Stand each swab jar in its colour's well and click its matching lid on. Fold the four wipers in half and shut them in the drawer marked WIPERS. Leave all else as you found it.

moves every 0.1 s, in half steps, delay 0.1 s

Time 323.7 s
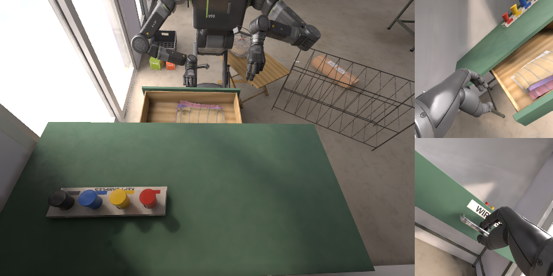C557 R491703461502564423502423436005t515536624i524555627m506557625r490540566l478539560e415663512 L560655444498598480505521598036t515479625i524428625m506428625r490460566l479461560e637633496

Rt500504500m500495500
Rt500505500
Rt501511496i498493498m500495497r500501498l501500499
Rt503523489i497486495m499490493r500500497l501500497
Rt504532482i496481492m499485490r500500497
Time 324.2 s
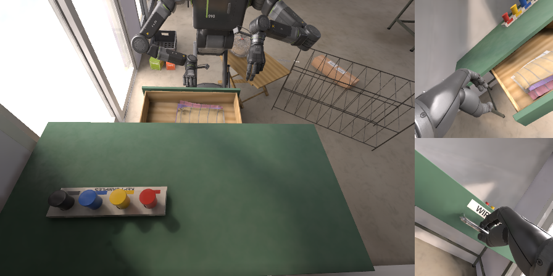C557 R491703461502564423502423436000t515540625i524555626m506552626r490540566l479539559e415663512 L560655444498598480505521598036t515479625i524428625m506428625r490460566l479461560e637633496

R501496504500500500500r500500497l501500497
R501492504t504528484i497482491r500500497
R500490503t504527486i500481491m500488493r500500497l500500498
R500490500r500500497l500500498
R502490496t503528485i495484492r500500497l500500498
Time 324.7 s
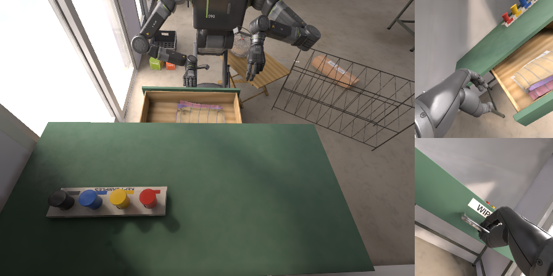C557 R490704460502564424502424436000t516544623i524552625m505549623r491540561l479539555e415663511 L560655443498598480505520598036t515479625i524428625m506428625r490460566l479461560e637633496

R503490490
R504490482i493486494m499489494r499501498l500501498
R506490474t502529485i493489495 L501498502
R503488463m499493495e505490479
R502486454t503529485i495489495r500501499l500501499
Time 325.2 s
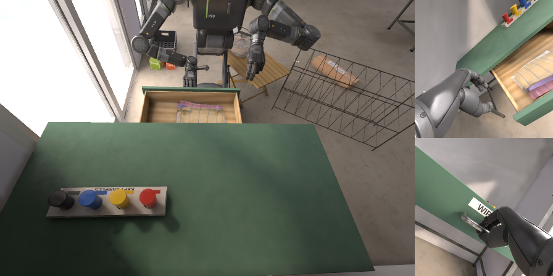C557 R491704458502565424502424435000t516544622i525548624m505543621r490540558l479540552e415663511 L559655444498598480505521598036t515479625i524428625m506428625r490460566l479461560e637633496

R503486449i496488494
R504486448r500502499l500501499
R503486446
R503486446i494490495
R503486446e508488477
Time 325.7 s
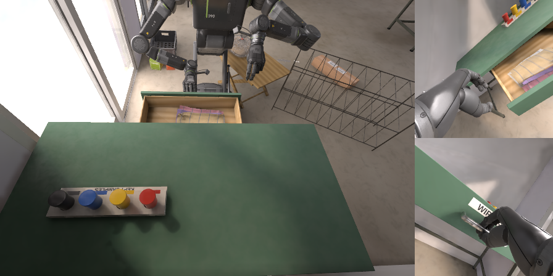C557 R491704448502565424502424435000t516544623i526547624m506543621r490542556l478542551e417661507 L559655444498598479505521598036t515479625i524428625m506428625r490460566l479461560e637633496

R503486446e510488476
R503486446e510488476
R503486446e509490479
R503486446t503529485e509490479
R503486446
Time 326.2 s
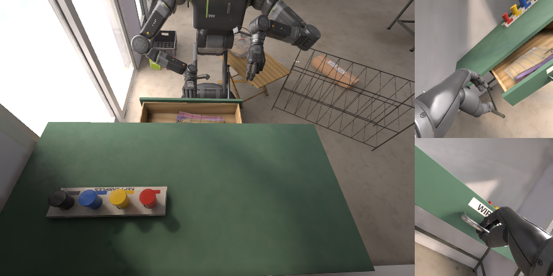C557 R491704437502564424502424436000t516544623i526547624m506543621r490542556l478542551e419660502 L559655444498598480505521598036t515479625i524428625m506428625r490460566l479461560e637633496

R503486446
R503486446
R503486446
R503486446
R503486446i493489495e514488475
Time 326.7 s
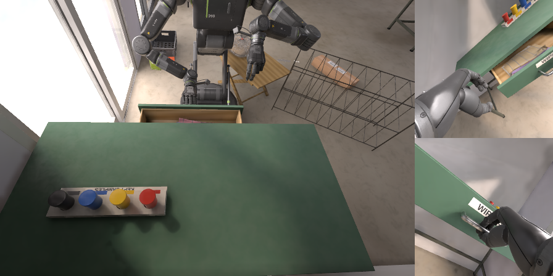C557 R492704425502565424502424436000t516544622i526547624m506543621r490542556l478542551e421659498 L559655444498598480505521598036t515479625i524428625m506428625r490460566l479461560e637633496

R503486446
R503486446i495486493
R502486447t504529484i501482491
R502486447
R503484449t504529484i495487493m499493496
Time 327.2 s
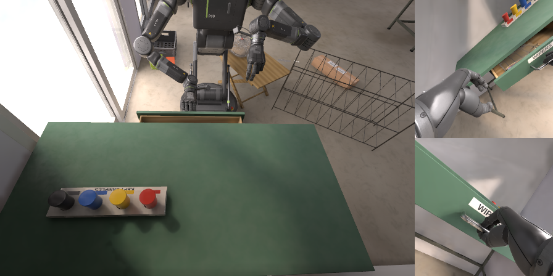C557 R492704414502564424502424436000t516545623i524549624m506543621r490542556l478542551e425658494 L560655444498598480505521598036t515479625i524428625m506428625r490460566l479461560e637633496

R502484447i497484492
R502484447i496485493e520488476
R502484447e521488475
R502484452e519488479
R501484457
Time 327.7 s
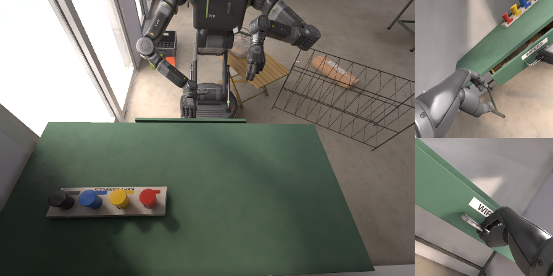C557 R493704403502564424502424436000t516545622i525549624m505543621r490542556l478542551e429657490 L560655443498598480505521598036t515479625i524428625m506428625r490460566l479461560e637633496

R500484463
R501484467
R500484473
R500484480
R501484484
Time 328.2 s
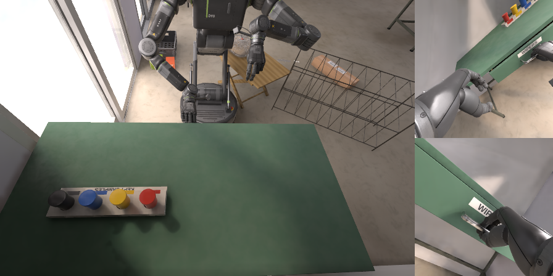C557 R493704396502564424502424436000t516545622i525548624m505542621r490542556l478542551e433656488 L560655444498598480505520598036t515479625i524428625m506428625r490460566l479461560e637633496

hold
hold
R500484493
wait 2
R500486490
R500486486i494486493
R500488483t505529485
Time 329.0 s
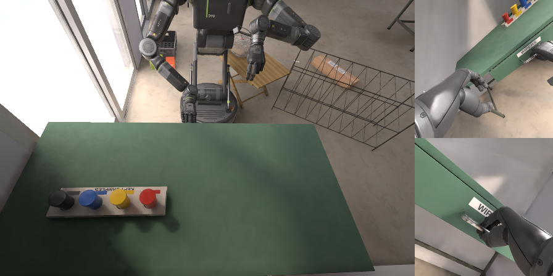C557 R493704395502564424502424436000t516545622i525548624m505542621r490542556l478542551e433656487 L560655444498598480505521598036t515479625i524428625m506428625r490460566l479461560e637633496

R500490480
R500490480t505528485i495485492
R499490481
R500490483
R500488483
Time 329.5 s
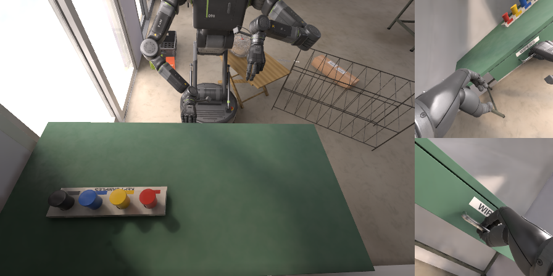C557 R493705392502564423502423436000t516546622i525548624m505543621r490542556l478542551e435656486 L560655444498598480505521598036t515479625i524428625m506428625r490460566l479461560e637633496

R500486486t504528485i494488494
R498486487
R499486488
R500484490i493489495
hold
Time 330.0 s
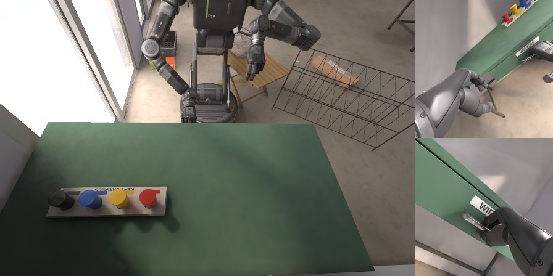C557 R493706390502564423502423436000t516547622i526547624m505543621r490542556l478542551e437657486 L560655443498598480505520598036t515479625i524428625m506428625r490460566l479461560e637633496

hold
R500484490i494489494
R501486487t502520490i495492496m500497498r500501498l500501499
R500486486t500512494i496497498m500501500l500501498
R500486483t499506497i498500500m499503502
R497488482500502500500t501517492i497493497m499498499r500500501l500499501
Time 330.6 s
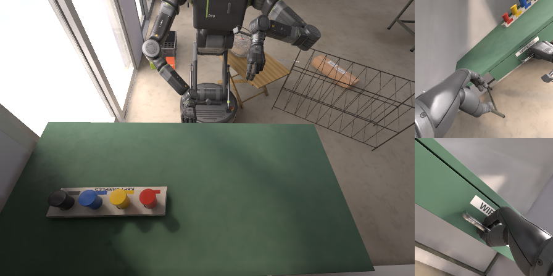C557 R494706389503564423502423436000t516546622i525548624m506543621r490543555l478543550e437657485 L560655444498598480505521598036t515479625i524428625m506428625r490460566l479461560e637632496

R496488481t503527485i495488494m499493496
R497488482t504527485
R498490484t504527485l501500501
R498488484
R500488486
